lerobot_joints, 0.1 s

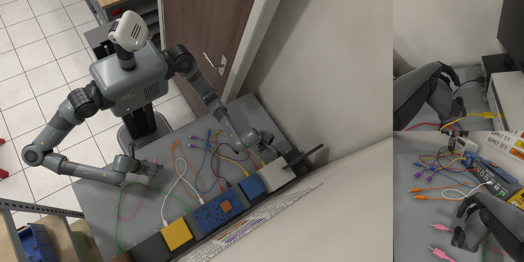R joints 6 68 -30 127 -111 51 -170, 353 -99 53, -22 18 -96, 78 63 -6, 9, tips 17 29 107, 26 64 108, 6 44 75, -13 40 66. L joints 22 24 -4 95 -13 -110 115, 578 431 120, 38 5 -92, 33 -94 9, 13, tips 17 -26 108, 26 -67 109, 6 -44 74, -13 -40 67. Torso joints 696. Base. Camera 674 -149 1342, -26 25 -93, 53 84 7
{"right_j1.pos": 5.8, "right_j2.pos": 67.5, "right_j3.pos": -29.6, "right_j4.pos": 127.1, "right_j5.pos": -111.2, "right_j6.pos": 50.9, "right_j7.pos": -170.2, "right_grip.pos": 9, "right_thumb_x.pos": 17.0, "right_thumb_y.pos": 28.6, "right_thumb_z.pos": 107.5, "right_index_x.pos": 25.6, "right_index_y.pos": 64.4, "right_index_z.pos": 108.5, "right_middle_x.pos": 5.6, "right_middle_y.pos": 43.7, "right_middle_z.pos": 74.6, "right_ring_x.pos": -13.1, "right_ring_y.pos": 40.0, "right_ring_z.pos": 66.5, "left_j1.pos": 21.5, "left_j2.pos": 23.9, "left_j3.pos": -4.1, "left_j4.pos": 95.2, "left_j5.pos": -13.5, "left_j6.pos": -109.9, "left_j7.pos": 114.9, "left_grip.pos": 13, "left_thumb_x.pos": 16.8, "left_thumb_y.pos": -26.0, "left_thumb_z.pos": 107.8, "left_index_x.pos": 25.8, "left_index_y.pos": -66.8, "left_index_z.pos": 109.0, "left_middle_x.pos": 5.6, "left_middle_y.pos": -43.8, "left_middle_z.pos": 74.4, "left_ring_x.pos": -13.1, "left_ring_y.pos": -40.3, "left_ring_z.pos": 66.5, "t1.pos": 695.7, "forward.pos": 0.0, "left.pos": 0.0, "turn_left.pos": 0.0}

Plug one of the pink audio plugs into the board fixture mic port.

{"right_j1.pos": 5.7, "right_j2.pos": 67.0, "right_j3.pos": -30.3, "right_j4.pos": 127.1, "right_j5.pos": -112.2, "right_j6.pos": 50.8, "right_j7.pos": -169.7, "right_grip.pos": 9, "right_thumb_x.pos": 17.1, "right_thumb_y.pos": 28.5, "right_thumb_z.pos": 107.5, "right_index_x.pos": 25.4, "right_index_y.pos": 64.5, "right_index_z.pos": 108.5, "right_middle_x.pos": 5.6, "right_middle_y.pos": 43.9, "right_middle_z.pos": 74.7, "right_ring_x.pos": -13.2, "right_ring_y.pos": 40.0, "right_ring_z.pos": 66.5, "left_j1.pos": 21.5, "left_j2.pos": 23.9, "left_j3.pos": -4.1, "left_j4.pos": 95.3, "left_j5.pos": -13.5, "left_j6.pos": -109.9, "left_j7.pos": 114.9, "left_grip.pos": 13, "left_thumb_x.pos": 16.1, "left_thumb_y.pos": -25.8, "left_thumb_z.pos": 107.5, "left_index_x.pos": 25.8, "left_index_y.pos": -66.5, "left_index_z.pos": 109.0, "left_middle_x.pos": 5.6, "left_middle_y.pos": -43.5, "left_middle_z.pos": 74.0, "left_ring_x.pos": -13.2, "left_ring_y.pos": -40.3, "left_ring_z.pos": 66.6, "t1.pos": 695.6, "forward.pos": 0.0, "left.pos": 0.0, "turn_left.pos": 0.0}
